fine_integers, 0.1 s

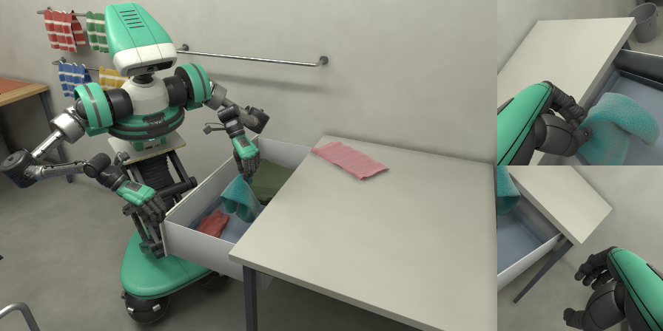R 526 -195 281, 13 11 -99, 75 64 17, 43, tips 15 18 125, 21 76 126, 4 75 125, -13 76 122, -27 78 109. L 488 167 279, -1 0 -100, -100 0 1, 3, tips 18 -40 123, 20 -59 126, 4 -56 125, -13 -51 122, -27 -53 110. Base. Camera 1454 -457 976, -72 48 -50, 57 82 -4
52553,-19477,28146,12851,27788,2429,4262,1518,1787,12452,2085,7551,12563,382,7546,12537,-1279,7591,12182,-2747,7792,10931,48783,16714,27853,22224,-22115,-170,280,1846,-3986,12327,2045,-5891,12614,371,-5640,12491,-1282,-5099,12180,-2708,-5281,10963,0,0,0

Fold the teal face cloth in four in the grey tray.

52557,-19474,28139,12852,27789,2427,4275,1491,1767,12435,2086,7539,12571,385,7551,12533,-1274,7565,12179,-2795,7740,10926,48802,16806,28016,22159,-22122,-145,0,1836,-6192,11324,2001,-4322,11976,425,-4991,12195,-1283,-5093,12181,-2715,-5274,10963,5,-16,-2
